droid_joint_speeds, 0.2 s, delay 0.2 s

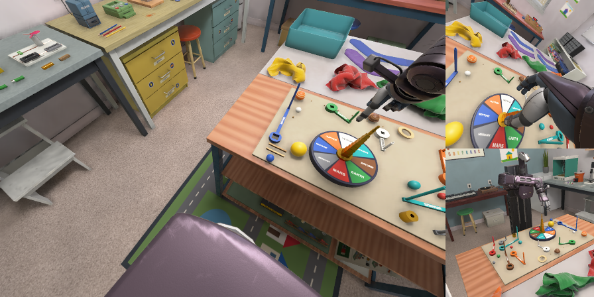R joints 115 31 -111 101 72 -69 89, 567 -72 217, 2 9 -100, 98 -22 0, 56, tips 13 5 105, 20 74 105, 5 74 105, -9 34 56, -17 33 50. Torso joints 571. Base. Camera 107 40 522, 43 32 -85, 59 -80 0

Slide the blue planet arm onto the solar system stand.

[-0.12, -0.63, -0.30, -0.03, -0.19, -0.03, 1.25, 0.31, 0.000, 0.000, 0.000, 0.000, 0.000, 0.000, 0.000, 0.000, 0.000, 0.000, 0.000, 0.000, 0.000, 0.000, 0.000, 0.004, 0.000, 0.000, 0.00]
